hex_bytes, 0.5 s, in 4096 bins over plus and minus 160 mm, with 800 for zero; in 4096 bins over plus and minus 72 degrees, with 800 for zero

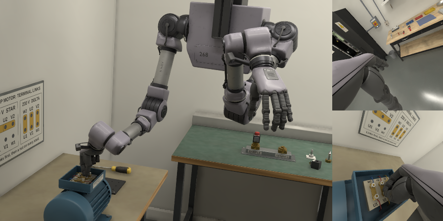R -260 666 1481, 0 100 -1, -48 1 88, 0, tips 14 46 122, 21 52 124, 5 55 124, -12 42 57, -28 40 52. L 271 284 1053, 0 100 0, -24 0 97, 96, tips 15 12 123, 26 -105 124, 5 -106 125, -16 -106 122, -40 -102 103. Base. Camera 883, 2 26 97, 100 -7 0

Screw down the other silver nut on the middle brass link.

7F88097F87FE8008D7CF47FB70A83180886B81480086C81D8037E88508077EA845800800800800800800000800800800800800800800800800800800800800800800800800800
